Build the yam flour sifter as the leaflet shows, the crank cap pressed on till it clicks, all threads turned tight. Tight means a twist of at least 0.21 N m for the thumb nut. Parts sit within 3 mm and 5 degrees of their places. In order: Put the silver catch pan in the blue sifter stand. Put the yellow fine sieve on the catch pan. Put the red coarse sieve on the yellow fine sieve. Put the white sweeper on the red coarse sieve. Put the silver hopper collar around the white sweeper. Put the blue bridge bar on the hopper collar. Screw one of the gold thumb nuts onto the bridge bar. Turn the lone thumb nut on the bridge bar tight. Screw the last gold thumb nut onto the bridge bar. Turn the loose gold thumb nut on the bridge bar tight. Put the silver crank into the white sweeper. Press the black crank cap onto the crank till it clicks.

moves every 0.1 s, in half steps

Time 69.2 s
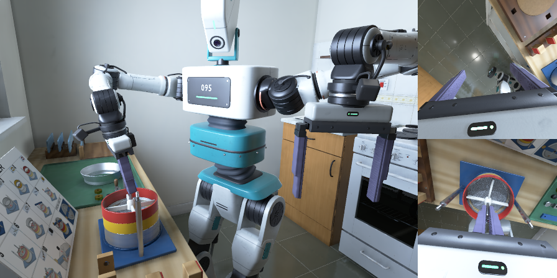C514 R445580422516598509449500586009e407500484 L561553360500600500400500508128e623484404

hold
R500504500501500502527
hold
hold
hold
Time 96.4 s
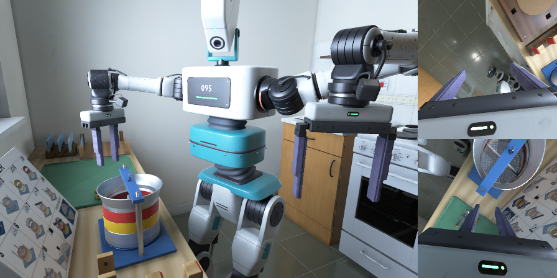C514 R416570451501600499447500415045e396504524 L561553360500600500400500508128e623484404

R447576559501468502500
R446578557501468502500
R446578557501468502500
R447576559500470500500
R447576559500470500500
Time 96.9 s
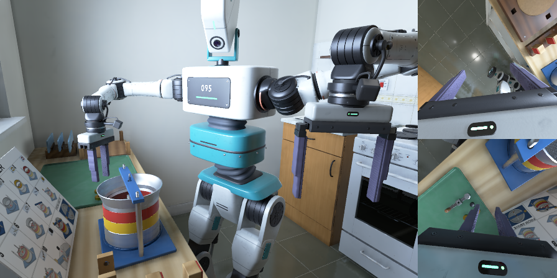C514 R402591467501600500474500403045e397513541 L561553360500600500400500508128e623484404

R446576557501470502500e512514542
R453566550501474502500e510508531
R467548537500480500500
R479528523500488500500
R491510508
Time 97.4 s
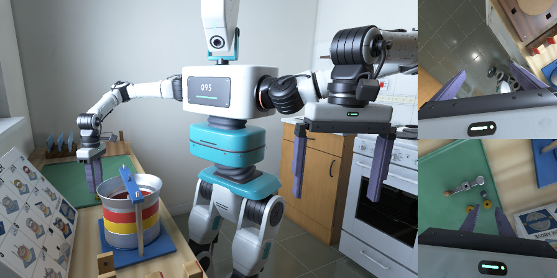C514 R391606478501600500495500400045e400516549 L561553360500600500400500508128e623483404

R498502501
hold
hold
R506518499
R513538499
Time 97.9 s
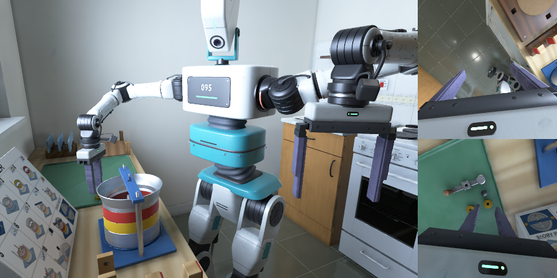C514 R391608478500600500495500400045e400516549 L561553360500600500400500508128e623483404

R512546500
R504542500
R502526499
hold
R500500500
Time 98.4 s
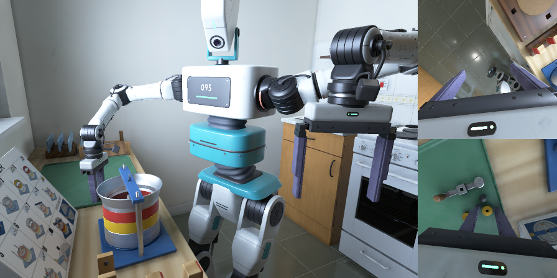C514 R393617478500600500495500400045e399519547 L561553360500600500400500508128e623483404

hold
R500500500498500501479
hold
R500500500500500500500
hold
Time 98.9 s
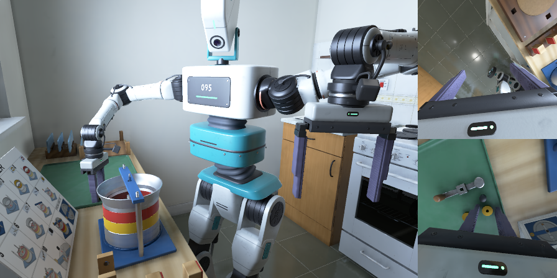C514 R393617478500600500495500400037e399519547 L561553360500600500400500508128e623483404

hold
hold
R500496500
R501478497500500500496
R505458492500498500500
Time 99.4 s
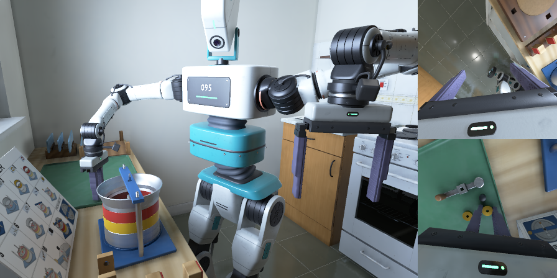C514 R393613478500600500495500400027e399519548 L561553360500600500400500508128e623483404

R512448485500494500500
R519446474500488500500
R531440455502480499500
R543432440502474499500e485476448
R549426434500470500500
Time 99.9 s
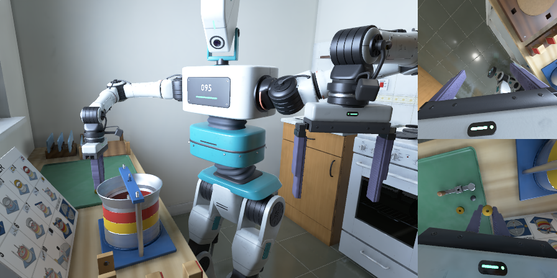C514 R401597467500600500513500401027e397514542 L561553360500600500400500508128e623484404

R549426434500470500500
R549428432500470500500
R549428432500470500500
R549428432500470500500
R549430432500470500500
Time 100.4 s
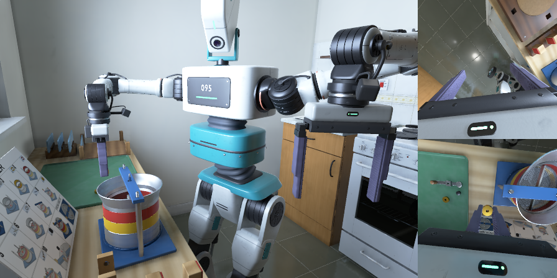C514 R414577448499600500540500409027e395507523 L561553360500600500400500508128e622484404

R551440426500468500500
R555448421499468498500
R560456418499466498500e521476409
R562462417500466500500e529474409
R559470417500464500500e536482407
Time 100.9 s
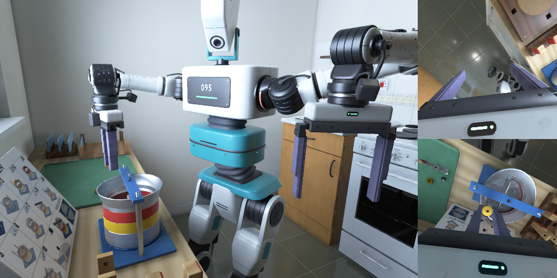C514 R430564427500600501567501426027e400500498 L561553360500600500400500508128e622483404

R559478417498464501500e541488414
R561484415497464499500e547488417
R562486414497464499500e554494417
R562488414498462501500
R561492415498462501500
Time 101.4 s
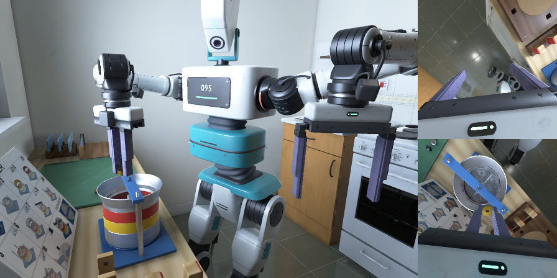C514 R447560404500600501589501454027e415498474 L561553360500600500400500508128e623484404

R552496428497466499500
R537502446497472499500
R525516464498484501500
R516528476498494501500
R506520487
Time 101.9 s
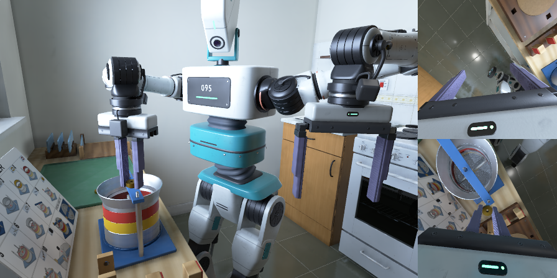C514 R455563392500600500595500470027e428500462 L561553360500600500400500508128e623484404

R501506497
R500500500
hold
R501502502
R503508512
R506514522
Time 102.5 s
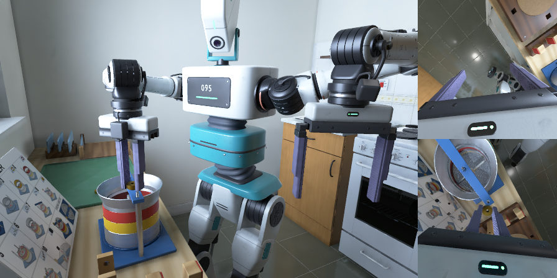C514 R456564393500600500595500470027e427501462 L561553360500600500400500508128e623484404

R506518522502500499500
R505520516
R503520508
R501518502
R500512500
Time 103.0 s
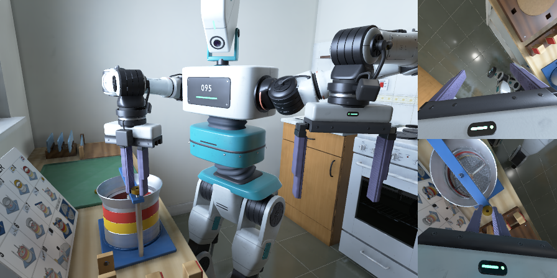C514 R457570396500600500595500470028e424503464 L561553360500600500400500508128e623484404

hold
hold
R500502500500542500500
R500502500500584500500
R500502500500602500500
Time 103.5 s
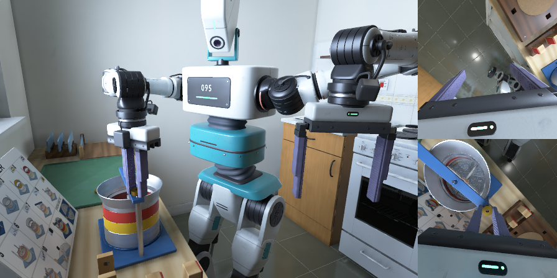C514 R457570396500600500582500443027e424503464 L561553360500600500400500508128e623484404

R500502500500608500500
R500502500500610500500
R500502500500610500500
R502502499502610499500
R502502499502610499500
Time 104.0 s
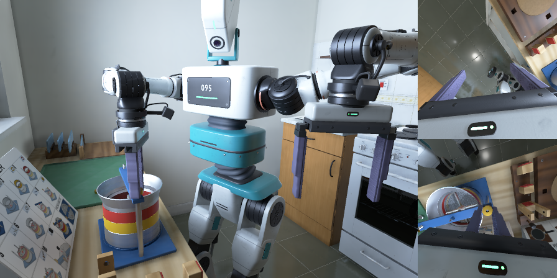C514 R457570396501600500493500400027e425502464 L561553360500600500400500508128e623484404

R502502499501610502500
R502502499501610502500
R502502499500610500500e501486502
R502502499500610500500
R501502497500610500500
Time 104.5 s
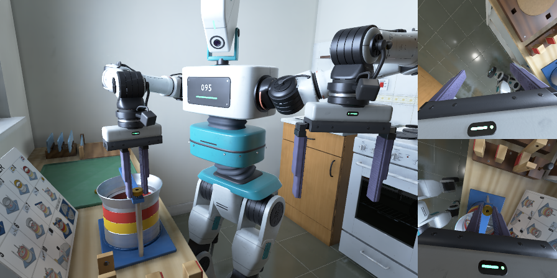C514 R457570396500600501416501446027e425500464 L561553360500600500400500508128e623484404

R499502498500610500500
R499502498500610500500
R499502498501610502500
R499502498501610502500
R499502498499610503500
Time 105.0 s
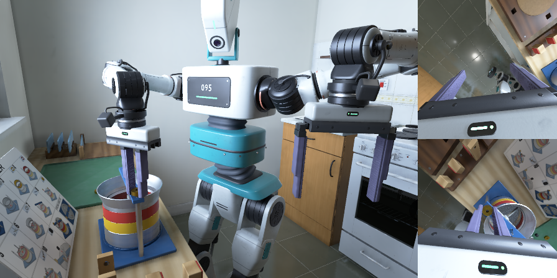C514 R457570396501600501416500554027e426497464 L561553360500600500400500508128e623484404

R499502498499610503500
R499500498500610500500
R499500498500610500500
R499500498501610502500
R500500500501610502500
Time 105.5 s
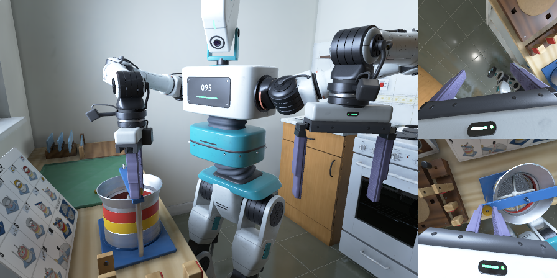C514 R457570396501600501504499600027e426495464 L561553360500600500400500508128e623484404

R500500500501610502500
R500500500500606500500
R500500500500594500500
R500500500501558502500
hold
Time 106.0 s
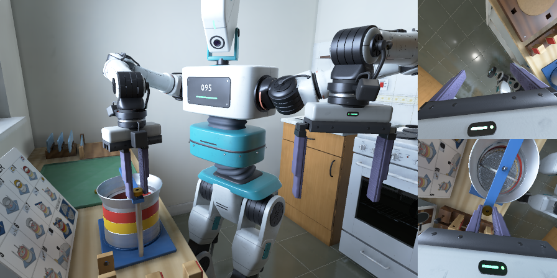C514 R457570396501600500576499565027e427492464 L561553360500600500400500508128e623484404

R500500500500502500500
hold
R500502500500500500511
hold
hold
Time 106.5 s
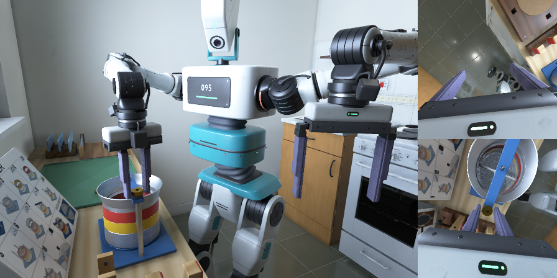C514 R457570396500600501579499562038e427492464 L561553360500600500400500508128e623484404

hold
R500500500500496500500
R500498500500472500500
R500498500500442500500
R500500500500416500500
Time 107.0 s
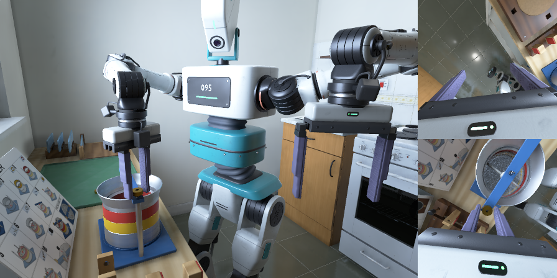C514 R457570396500600501557499582038e427492464 L561553360500600500400500508128e623484404

R500502500499398498500
R500500500499392498500
R498500501500390500500
R500500500500390500500
R499500498498390501500
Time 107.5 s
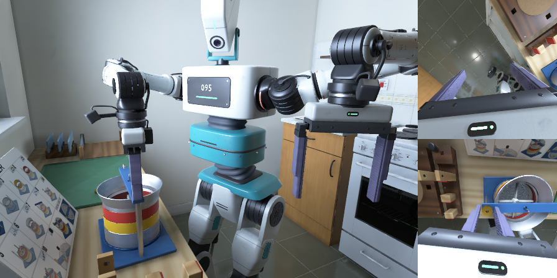C514 R457570396500600501469499595038e426496464 L561553360500600500400500508128e623484404

R500500500498390501500
R500500500500390500500
R500500500500390500500
R500500500500390500500
R500500500500392500500
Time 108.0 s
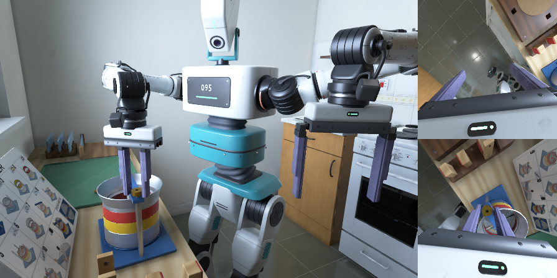C514 R456570396500600500401500511038e425499464 L561553360500600500400500508128e623484404

R500500500500392500500
R500500500500390500500
R500500500500390500500
R500500500502390499500
R500500500502390499500
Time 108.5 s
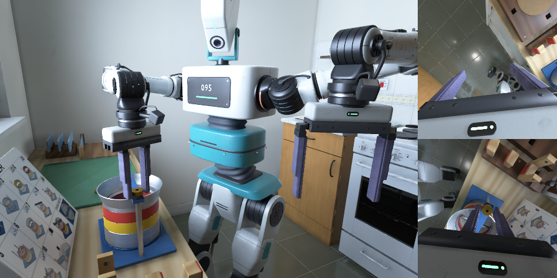C514 R456570396500600501439501420038e425501464 L561553360500600500400500508128e623484404

R502500499500390500500
R500500500499390498500
R500498500499390498500
R500500500500390500500
R500500500500390500500
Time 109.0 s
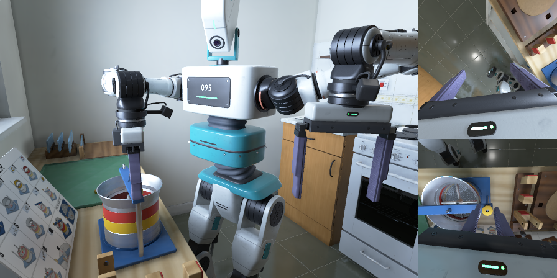C514 R457570396500600500538500407038e424503464 L561553360500600500400500508128e623484404

R500500500500390500500
R500500500500390500500
R500500500500394500500
R500500500500408500500
R500500500500428500500
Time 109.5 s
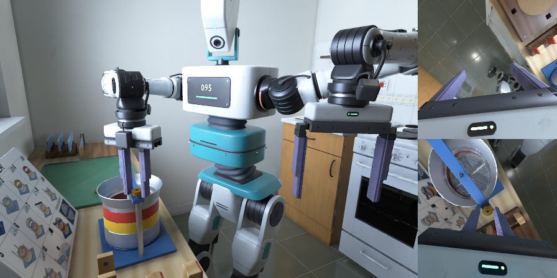C514 R457570396501600500597499476038e424504464 L561553360500600500400500508128e623484404

R500500500500458500500
hold
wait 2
R500500500500500500485
hold
hold
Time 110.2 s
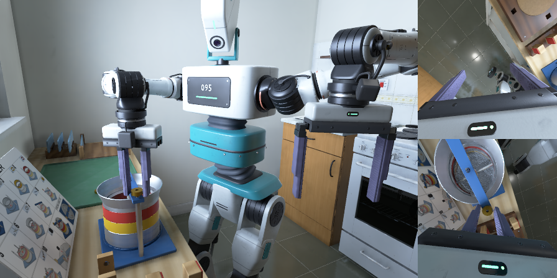C514 R457570396501600500599499488038e424505464 L561553360500600500400500508128e623484404

hold
hold
hold
R500500500500516500500
R500500500500542500500
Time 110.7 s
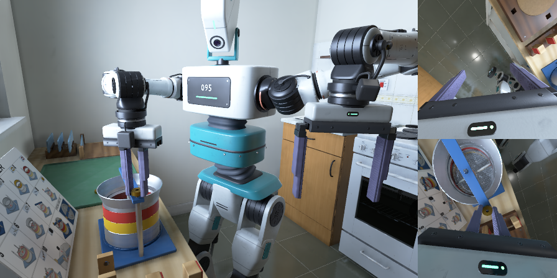C514 R457570396501600500598499479027e424505464 L561553360500600500400500508128e623484404

R500500500500570500500
R500500500501594502500
R500500500501606502500e501490502
R500500500500610500500
R500500500500610500500
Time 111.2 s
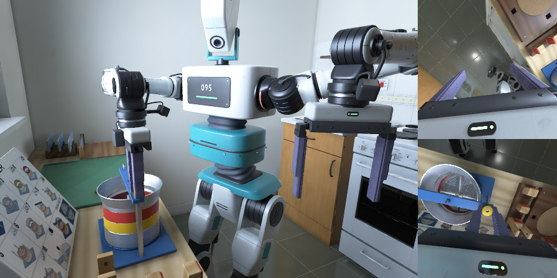C514 R457570396501600500543500410027e424503464 L561553360500600500400500508128e623483404

R500500500500610500500
R500500500500610500500
R500500500501610502500
R502500499501610502500
R502500499500610500500
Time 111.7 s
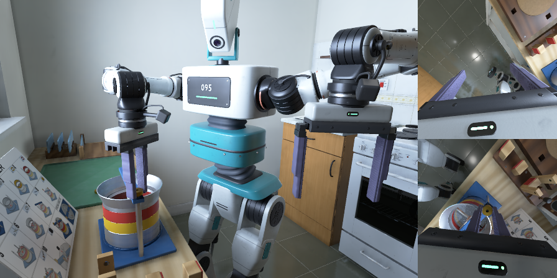C514 R457570396500600500444500417027e425502464 L561553360500600500400500508128e623483404

R502500499500610500500
R502500499500610500500e503486501
R502500499500610500500
R501500497500610500500
R501500497500610500500
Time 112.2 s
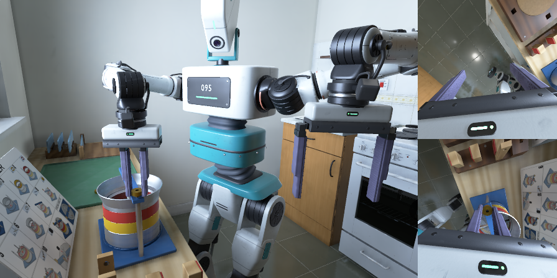C514 R457570396500600501400500496027e425499464 L561553360500600500400500508128e623484404

R499500498498610501500
R499500498498610501500
R499500498500610500500
R499500498500610500500
R499500498500610500500
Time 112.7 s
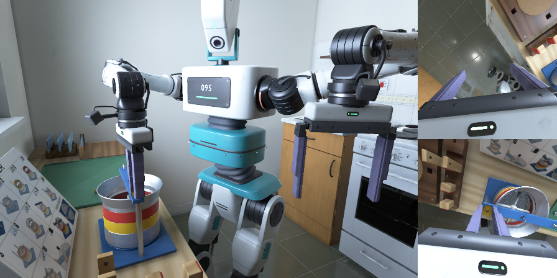C514 R457570396501600500454500589027e426497464 L561553360500600500400500508128e623484404

R499500498501610502500
R499500498501610502500
R499500498500610500500
R499500498500610500500
R499500498500600500500
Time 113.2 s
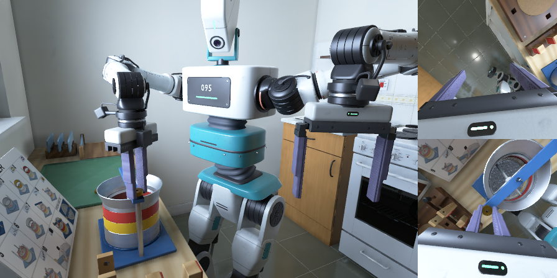C514 R457570396501600500553500585027e426494464 L561553360500600500400500508128e623484404

R499500498500584500500
R499500498500556500500
R499500498500524500500
R499500498500506500500
hold
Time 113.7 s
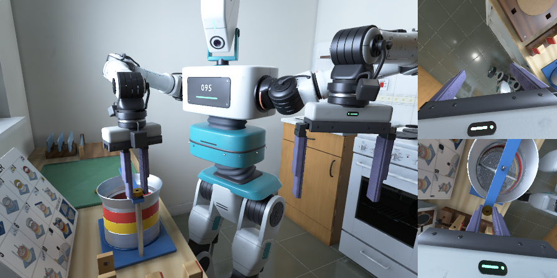C514 R457570396501600500578500562027e427492464 L561553360500600500400500508128e623484404

hold
R499500498500500500511
hold
hold
hold
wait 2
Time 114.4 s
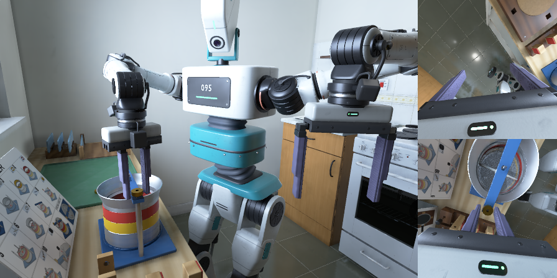C514 R457570396501600500578500562038e427492464 L561553360500600500400500508128e623484404

R499500503500484500500
R499500503500456500500
R500500500500428500500
R500500500500406500500
R500500500500394500500
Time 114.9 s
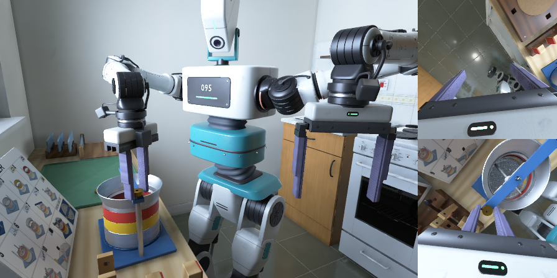C514 R457570396501600500539499592038e426494464 L561553360500600500400500508128e623484404

R500500500500390500500
R500500500500390500500
R499500498498390501500
R500500500500390500500
R500502500500390500500
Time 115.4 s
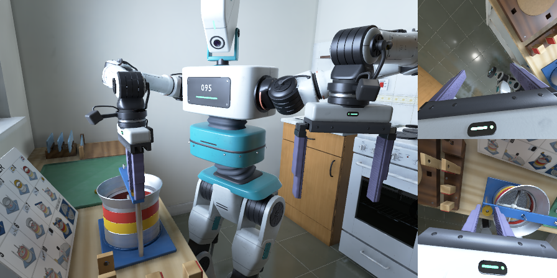C514 R456570396500600501440500580038e426497464 L561553360500600500400500508128e623484404

R500500500499390498500
R500500500499390498500
R500500500500390500500
R500500500500390500500
R500500500500390500500
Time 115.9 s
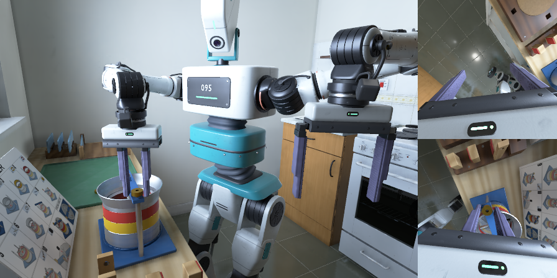C514 R457570396500600500401500489038e425500464 L561553360500600500400500508128e623484404

R500500500500392500500
R502500499500390500500
R500500500499390498500
R500500500499390498500
R500500500500390500500
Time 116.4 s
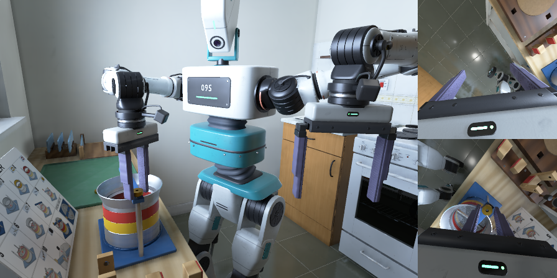C514 R456570396501600500458500409038e424502464 L561553360500600500400500508128e623484404

R500500500500390500500
R500500500500390500500
R500502500500390500500
R500502500500390500500
R500500500500390500500
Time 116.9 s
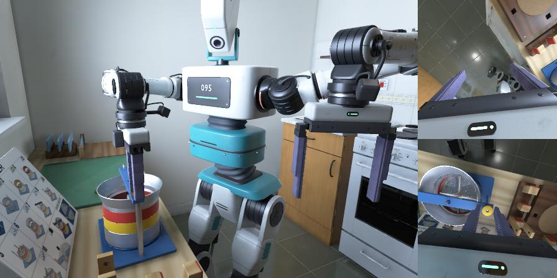C514 R456571396500600500549500413038e424504464 L561553360500600500400500508128e623484404

R500498500500390500500
R500500500500400500500
R500500500500418500500
R500500500500444500500
R500500500500474500500
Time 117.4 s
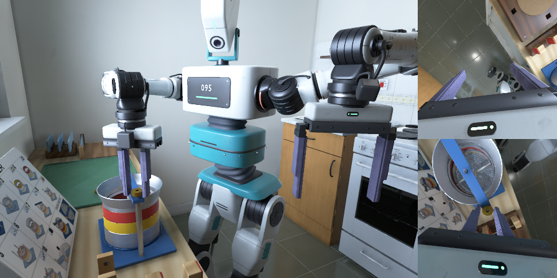C514 R457570396501600500599500486038e424505464 L561553360500600500400500508128e623484404

hold
hold
R500500500500500500485
hold
hold
hold
